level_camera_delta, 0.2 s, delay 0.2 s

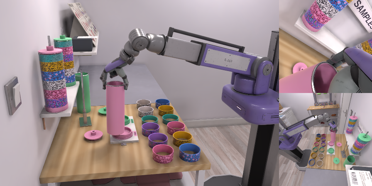R -105 342 1030, 5 99 16, -98 2 20, 74, tips 15 1 122, 24 91 122, 6 90 123, -8 28 64, -17 31 56. Base. Camera 611, 0 34 94, 100 0 0

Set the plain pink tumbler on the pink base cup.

R521508546500500499485t500521499i499490501m500492500r500500500l500500501 B500500500
